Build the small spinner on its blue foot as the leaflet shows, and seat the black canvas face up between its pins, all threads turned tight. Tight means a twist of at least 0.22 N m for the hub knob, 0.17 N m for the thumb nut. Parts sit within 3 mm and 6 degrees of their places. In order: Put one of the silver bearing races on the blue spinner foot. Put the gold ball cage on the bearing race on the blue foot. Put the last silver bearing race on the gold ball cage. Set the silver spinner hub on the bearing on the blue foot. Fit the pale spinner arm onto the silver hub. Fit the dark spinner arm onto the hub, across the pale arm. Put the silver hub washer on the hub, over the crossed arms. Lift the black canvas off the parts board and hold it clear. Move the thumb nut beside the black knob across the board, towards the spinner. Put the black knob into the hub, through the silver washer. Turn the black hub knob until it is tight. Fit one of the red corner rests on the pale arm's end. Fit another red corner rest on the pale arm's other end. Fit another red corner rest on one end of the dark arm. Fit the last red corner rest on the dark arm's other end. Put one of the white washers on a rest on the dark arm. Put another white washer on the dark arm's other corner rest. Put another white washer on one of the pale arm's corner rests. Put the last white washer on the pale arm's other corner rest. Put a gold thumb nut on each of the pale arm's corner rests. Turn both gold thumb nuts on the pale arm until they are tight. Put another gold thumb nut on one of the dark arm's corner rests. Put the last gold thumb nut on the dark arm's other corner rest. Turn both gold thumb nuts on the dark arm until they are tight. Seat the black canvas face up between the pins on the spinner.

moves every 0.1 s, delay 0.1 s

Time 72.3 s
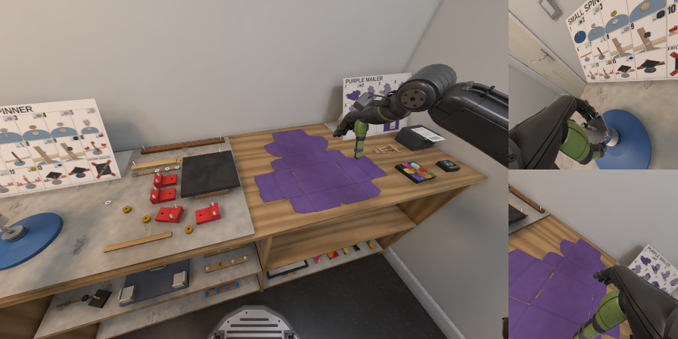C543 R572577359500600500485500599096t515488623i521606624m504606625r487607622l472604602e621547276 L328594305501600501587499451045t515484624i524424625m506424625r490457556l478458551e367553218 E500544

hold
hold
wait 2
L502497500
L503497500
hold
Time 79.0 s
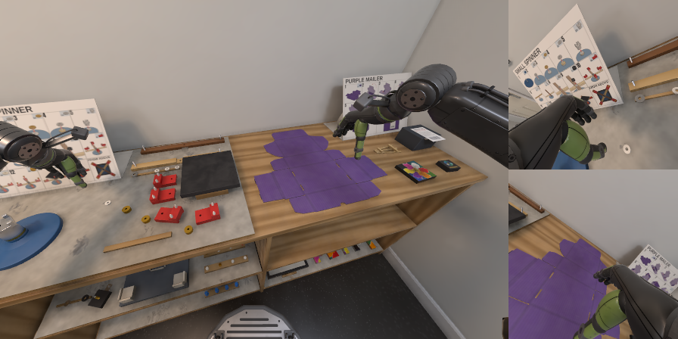C543 R572577359500600500485500599096t515488623i521606624m504606625r487607622l472604602e621547276 L364597344499600499563500423047t515484624i521422626m504422625r488421622l473421609e367555250 E500544

L541505542501514499500t500497500i500502500
L541506543501514499500t499500500i500499500m500501500
L540508543501514500500m500499500
L540511543501512500500t500502500
L540513542501511500500m500499500e527503541
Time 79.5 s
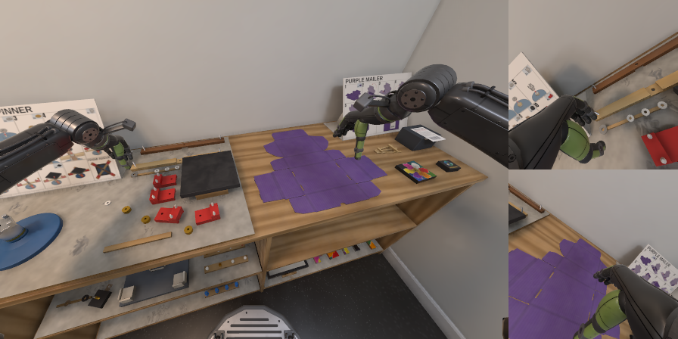C543 R572577358500600500485500599096t515488623i521606624m504606625r487607622l472604602e621547276 L386601368500600500540500409042t515481624i521424625m504424625r488423622l473422609e375556272 E500544

L537515539501509500500
L532516535501506500500
L525516526501503500500
L518513518
L508507508
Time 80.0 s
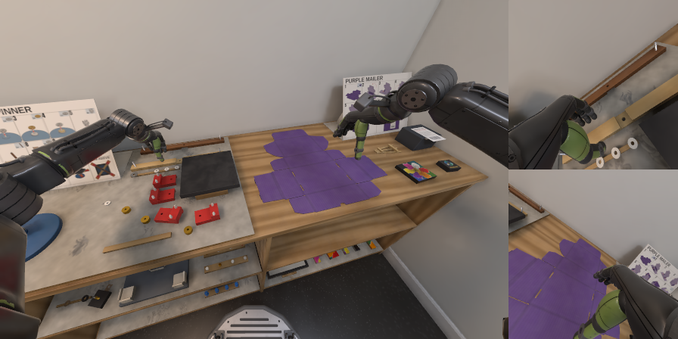C544 R572577358500600500485500599096t515488623i521606624m504606625r487607622l472604602e621547275 L404610389500600500527500404044t515482624i521424625m504424625r488423622l473422609e390560291 E500544

hold
hold
L499499499500500500500
L500499499
L500500499
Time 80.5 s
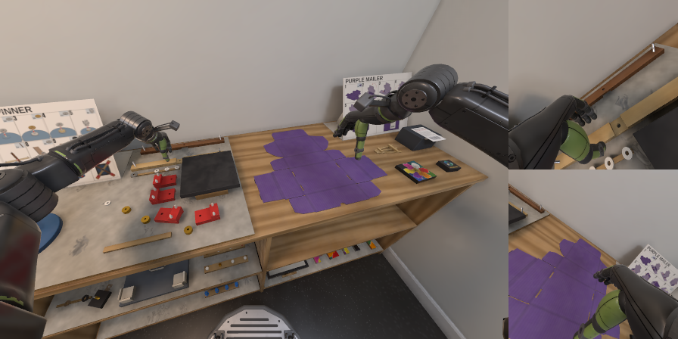C544 R572577358500600500485500599096t515488623i521606624m504606625r487607622l472604602e621547275 L406612391500600501527500404044t515482624i521424625m504424625r488423622l473422609e393561293 E500544

L499507499
L498514499
L499516499
L500514500
L500510499
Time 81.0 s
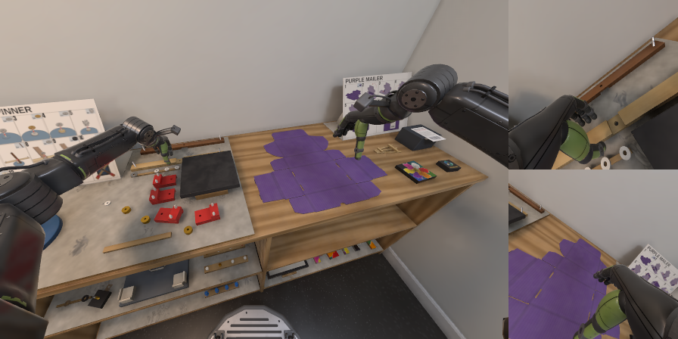C544 R572577358500600500485500599096t515488623i521606624m504606625r487607622l472604602e621547275 L406617391500600500527500404044t515482624i521424625m504424625r488423622l473422609e393563293 E500544

L500506499
hold
hold
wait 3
L500500498
hold
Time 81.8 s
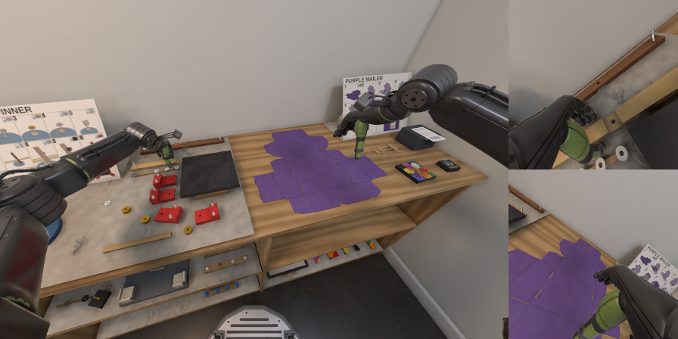C544 R572577358500600500485500599096t515488623i521606624m504606625r487607622l472604602e621547275 L406621391500600500527500404044t515482624i521424625m504424625r488423622l473422609e394565293 E500544

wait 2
Lt500495500i500505500m500504500r500505500l500504500
hold
Lm500504500r500505500l500504500
Lt500496500i500506500m500504500r500505500l500504500
Li500506500m500504500r500505500l500504500
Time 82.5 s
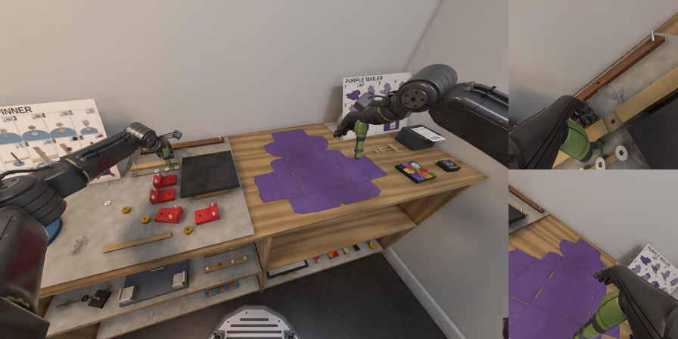C544 R572577358500600500485500599096t515488623i521606624m504606625r487607622l472604602e621547275 L406621391500600501527501404037t515478624i521426626m504427625r488428622l473425609e393565293 E500544

Lt500496500i500506500m500504500r500505500l500505500
Lt500496500i500507499m500504500r500505500l500505500
Lt500501500i500507499m500504500r499500500l500505500
Li500506500m500504501l500505500
Lt500495499i500502500m500500499r500501499
